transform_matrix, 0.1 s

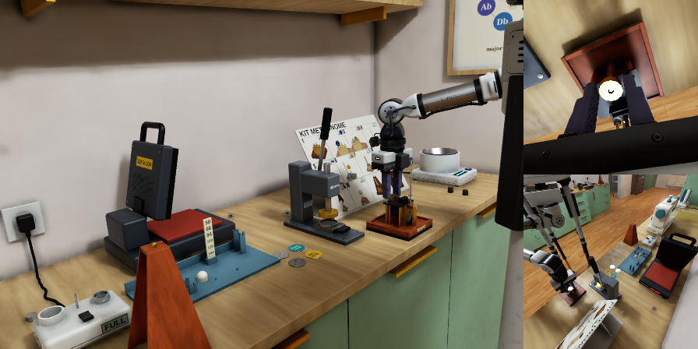R 717 -24 99, 0 0 -100, 30 -95 0, 30. Camera -248 562 446, 95 -22 -24, -24 -97 -7
matrix: 0.952 0.305 -0.004 0.717 0.305 -0.952 0.003 -0.024 -0.003 -0.004 -1.000 0.099; gripper: 0.030

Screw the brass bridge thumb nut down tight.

matrix: 0.679 0.734 -0.005 0.716 0.734 -0.679 0.001 -0.022 -0.003 -0.004 -1.000 0.099
